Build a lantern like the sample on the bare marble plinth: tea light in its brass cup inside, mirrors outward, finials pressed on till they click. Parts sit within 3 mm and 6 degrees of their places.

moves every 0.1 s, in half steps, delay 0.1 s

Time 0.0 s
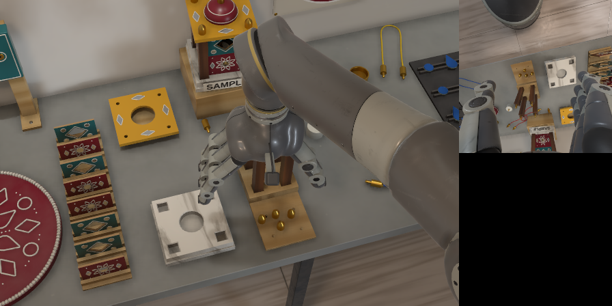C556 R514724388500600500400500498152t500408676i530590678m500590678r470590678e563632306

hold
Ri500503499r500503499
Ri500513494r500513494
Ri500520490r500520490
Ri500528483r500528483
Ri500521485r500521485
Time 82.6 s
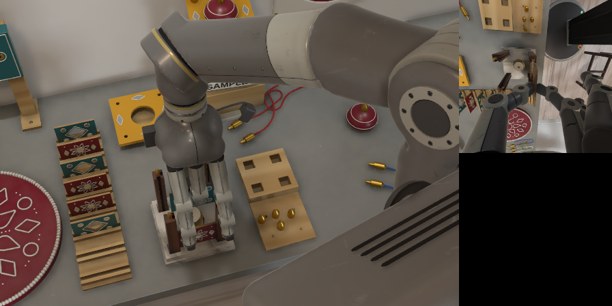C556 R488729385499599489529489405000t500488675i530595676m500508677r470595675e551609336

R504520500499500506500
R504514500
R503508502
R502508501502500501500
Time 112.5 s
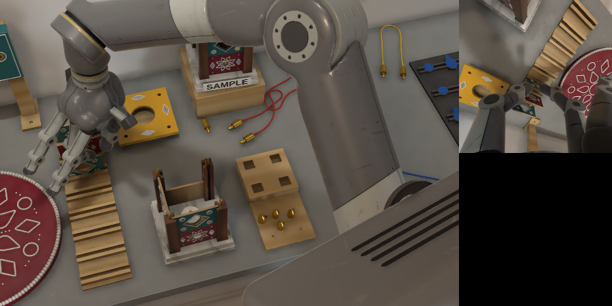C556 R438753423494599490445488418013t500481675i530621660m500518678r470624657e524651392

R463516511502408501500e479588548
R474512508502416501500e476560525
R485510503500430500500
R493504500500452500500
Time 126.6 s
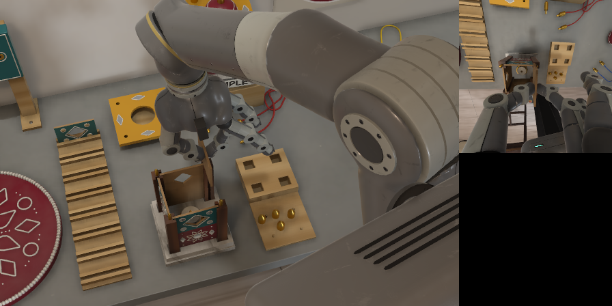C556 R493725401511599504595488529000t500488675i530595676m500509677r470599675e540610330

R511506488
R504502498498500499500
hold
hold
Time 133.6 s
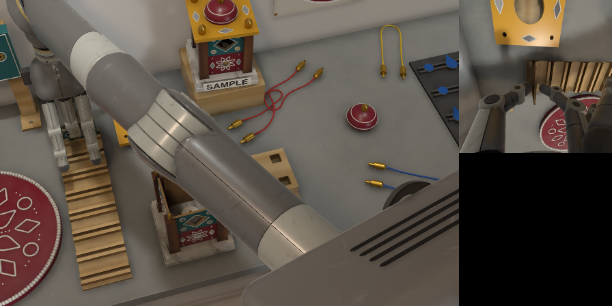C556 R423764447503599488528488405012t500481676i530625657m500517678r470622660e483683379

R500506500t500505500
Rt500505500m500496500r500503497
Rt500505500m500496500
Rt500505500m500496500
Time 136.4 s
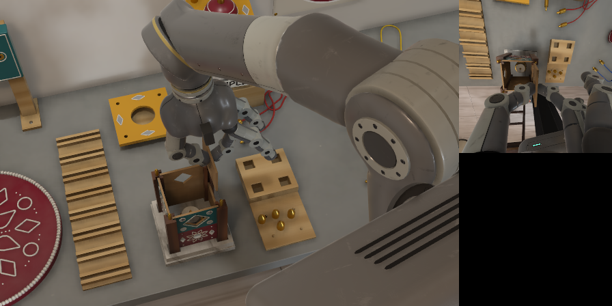C556 R494726399511599504595489529000t500490675i530596676m500510677r470595677e541609329

R504502498
hold
hold
R498512503491500495500
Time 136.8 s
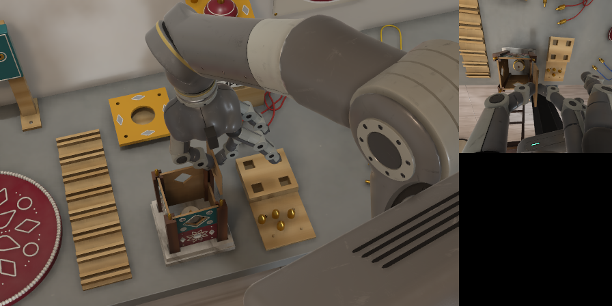C556 R495726399511599504595488529000t500490675i530596676m500510677r470595677e541609329

R496524507483500493500
R495528509484500495500
R500522504492500498500
R502514501
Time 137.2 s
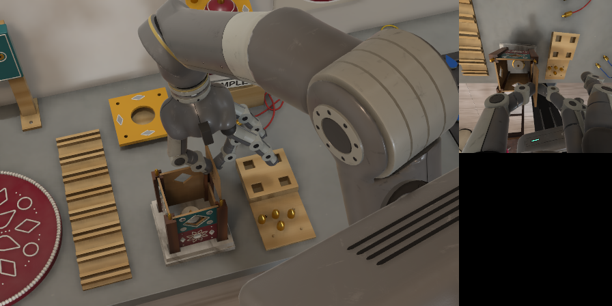C556 R494731400515599494594487530000t500490675i530595676m500510677r470595677e533612335

R499508502500500500500
R498508503
R502512501
R503520495507500504500
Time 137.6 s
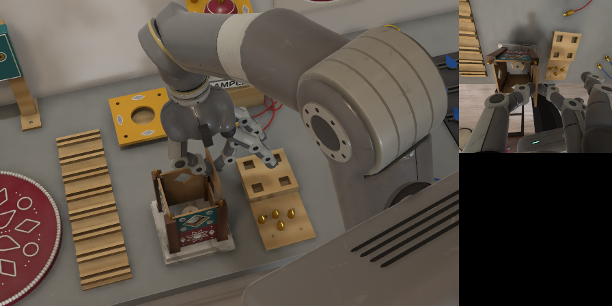C556 R494733400515599493594487530000t500490675i530595676m500510677r470595677e531613336

R502528492513500505500
R502534492512500503500
R501542494508500502500
R501538498
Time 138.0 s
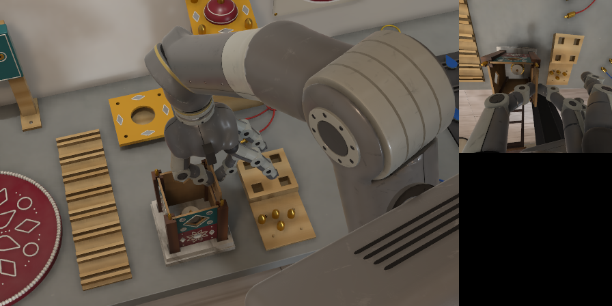C556 R495741399513599501595487529000t500490675i530595676m500510677r470595677e531612335

R501528498
R501518498
R500510500
hold
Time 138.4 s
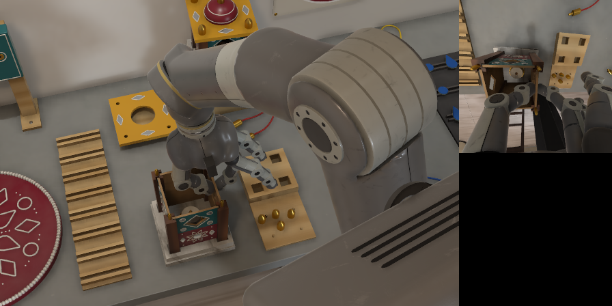C556 R495746399513599502595487529000t500490675i530595676m500510677r470595677e529613336

hold
R500500500
hold
Rt500515493m500477489
R500502500t500505498m500492497
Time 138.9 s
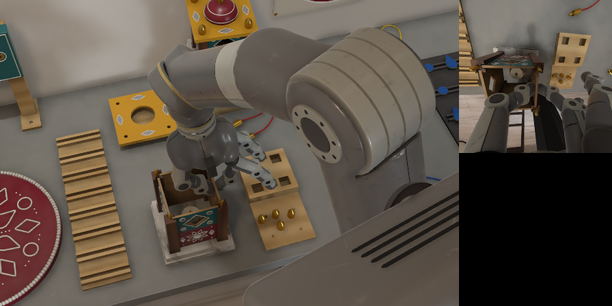C556 R495746399512599502595488529000t500490675i530595676m500510677r470595677e529613336

R500504500t500499500m500501500
Rt500498500m500502500
Rt500497500m500502500
Rt500496500m500503500
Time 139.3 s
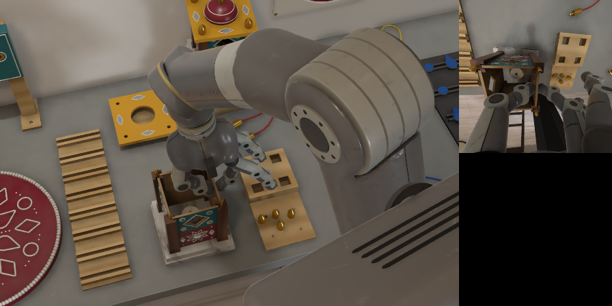C556 R495747399513599502595488529002t500488675i530595676m500513677r470595677e529613337

Rt500496500
Rt500496500i500507497r500507497
R500496500t500496500i500516491r500517491
R500482500i500519489m500501500r500517490
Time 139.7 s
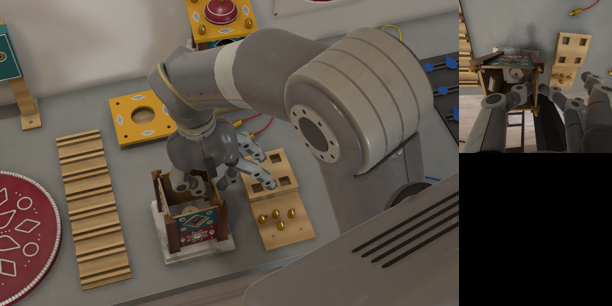C556 R495747399513599502595488529009t500483675i530599674m500516677r470599675e529613336

R499466502i500516489m500501500r500513491
R497456510500502500500i500514490m500501500r500510492
R492452526500504500500t500495501i500510492m500505501r500512491
R478464559500512500500t500488501m500512501r500509492
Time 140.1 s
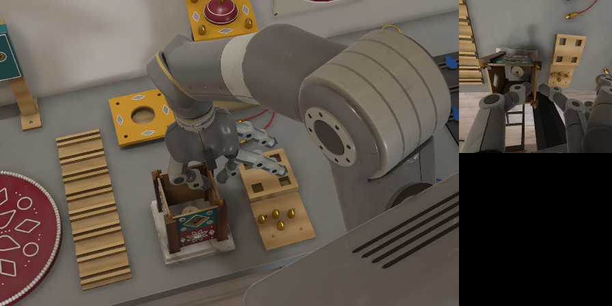C556 R494737402512599502595488528014t500480675i530622660m500517678r470619662e532612335

R464484590500522500500t500495500m500505500r500506495
R451510605499536502500t500490500m500510500
R445530607500550504500t500497500i500501499m500503500
R441546602501562505500t500489500m500510500
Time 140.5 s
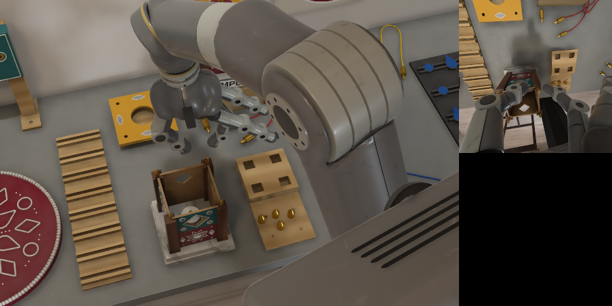C556 R483738423511599498599489501034t500471676i530624658m500528678r470625657e516621348

R437554597503570506500t500496500m500503500
R433556593506572506500t500489500m500510500
R434556591506574506500t500497500m500503500
R435558589508578507500t500490500m500510500
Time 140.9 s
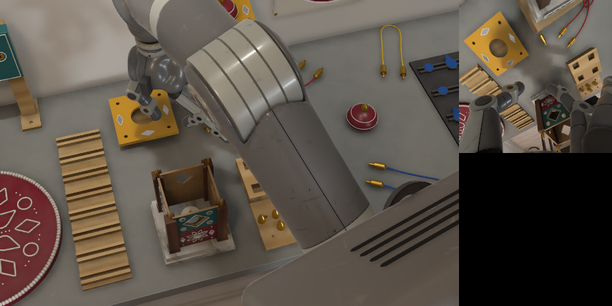C556 R470748441507600495589491455048t500463676i530625657m500535678r470625657e500641365

R438562587508582507500t500497500m500503500
R452562567509580505500t500489500m500510500
R471556543509570505500t500484500m500516500
R484538521507550504500t500476500m500523500
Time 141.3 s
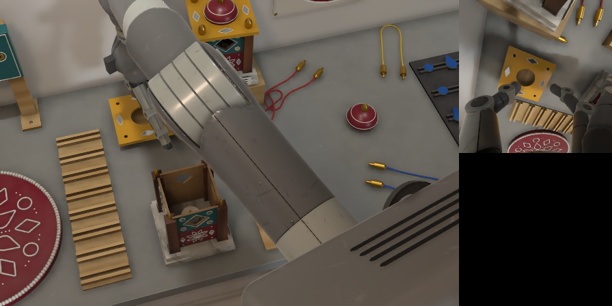C556 R458762458502600496547495412064t500456676i530625657m500543678r470625657e490660374

R493524508505532503500t500474500m500526500
R499512502503516502500t500476499m500525499
Rt500484499
Rt500489499
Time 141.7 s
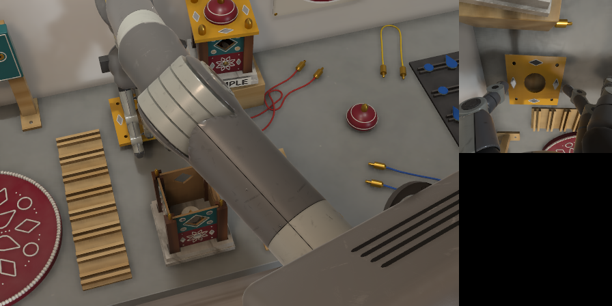C556 R457766460500600498527498404123t500427676i530625657m500574679r470625657e489662374

Rt500492500m500503500
hold
R498506499t500498500
R496514500500498500500
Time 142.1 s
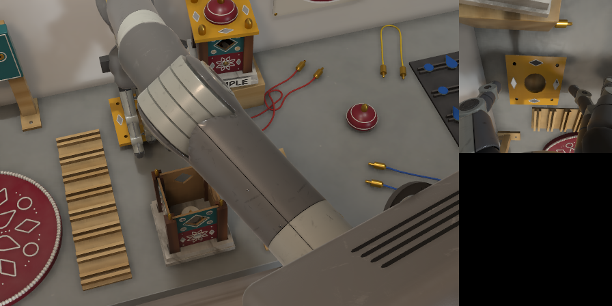C556 R457766460500600499527499404137t500418676i530625657m500579678r470625657e489662374

R496516500
R498512499
R500512500
R500518500
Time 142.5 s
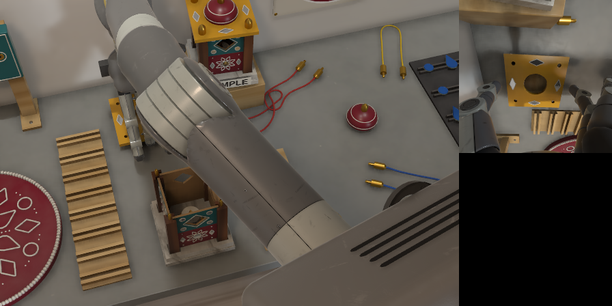C556 R456769460500600499528499404136t500419676i530625657m500579678r470625657e488664375

R500516500
R501510498t500503500m500498500
R500506500t500511500m500489500
R500506500t500505501i500499501m500493502r500499501
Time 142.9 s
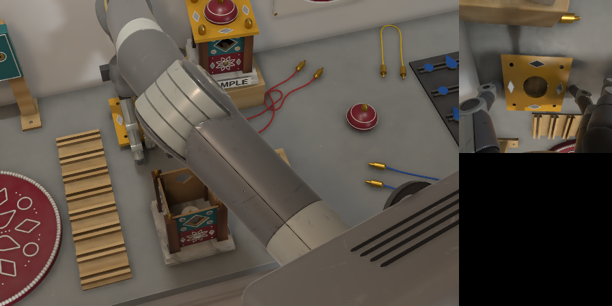C556 R456772459500600499528499404133t500421676i530625657m500577678r470625657e488665375

Rt500499500i500500499m500499500r500500499
Rm500500499
Rt500506502i500497502m500485501r500497502
Rt500518502i500496504m500469501r500496504
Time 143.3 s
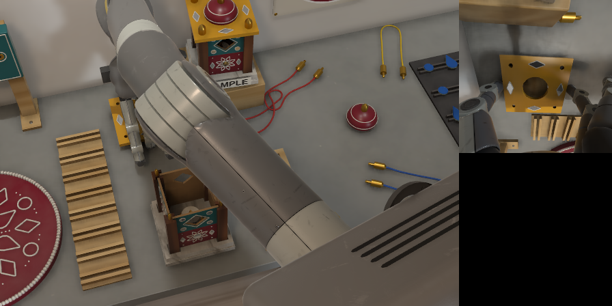C556 R456773460500600499528499404126t500422676i530624657m500572678r470624657e487665375

Rt500503499i500501500m500502499r500501500
Rt500509500i500500501m500489500r500500501
R500488500t500518501i500493505m500474500r500493505
R501472498t500524501i500493506m500461498r500493506
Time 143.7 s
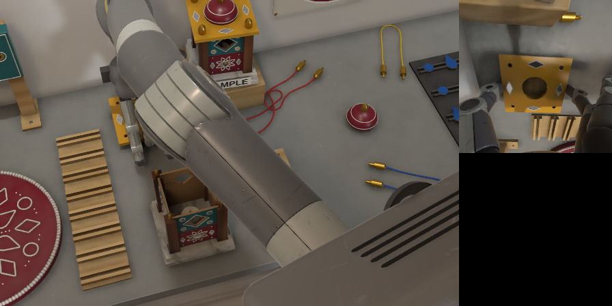C556 R456772460500600499528499404118t500426676i530621660m500568678r470621660e488665375

R504446486t500522502i500492506m500464499r500492506
R509422468t500521501i500492506m500467499r500492506
R513404454t500519501i500492506m500470499r500492506
R514402443t500517501i500492505m500474500r500492505
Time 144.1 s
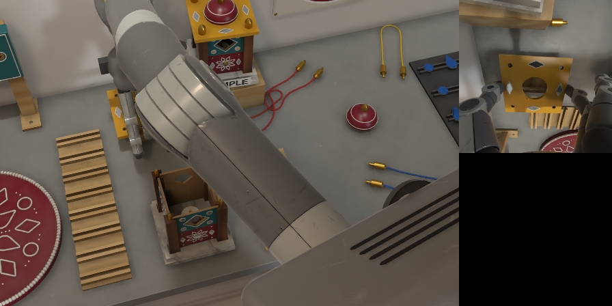C556 R457759455500600499528499404117t500427676i530612667m500568678r470612667e490653367

R518410432499498497500t500515501i500492505m500476500r500492505
R524418422t500514501m500478500
R530432409t500513501i500494503m500480500r500494503
R534446402t500512502m500481501
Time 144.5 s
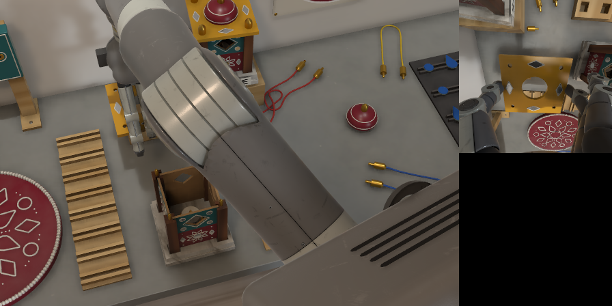C556 R462740439500600500529500404118t500426676i530604672m500568678r470604672e497634350

R537462396t500511502i500496502m500483501r500496502e558430427
R540476394i500496502r500496502e566434430
R541488392t500516501i500497501m500476500r500497501
R540496391498498499500t500524501m500464498
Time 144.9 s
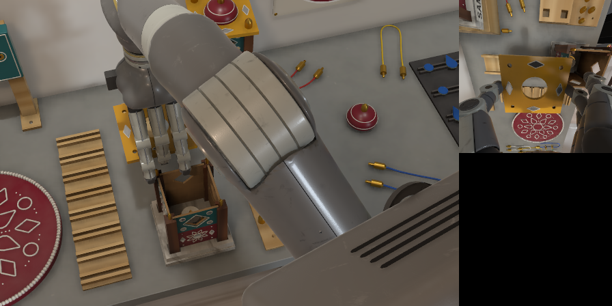C556 R472733413500600500529500404118t500426676i530597675m500568678r470597675e511620334

R535506407t500526501i500498500m500460498r500498500e553468445
R529510429e522486450
R518514448t500526501i500499501r500499501e504496461
R511514465i500499501r500499501e498500476
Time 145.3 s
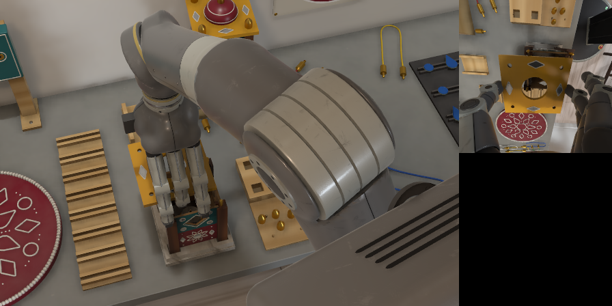C556 R478734398500600500530500404117t500427676i530595675m500567678r470595676e520615323

R508510482e495502488
hold
R500500500498500499500
hold
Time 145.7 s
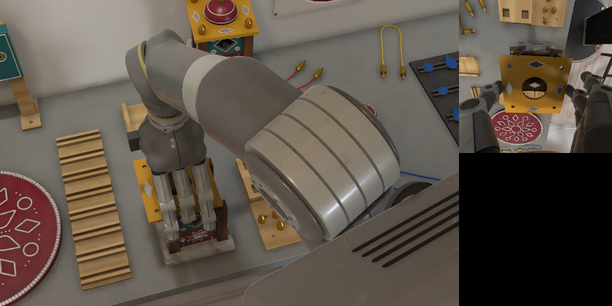C556 R479736394500600499529499404117t500427676i530595676m500568678r470595676e519615321

hold
R512500503499500497500e493502496
R524500507e486504492
R522504506498502499500e485506494
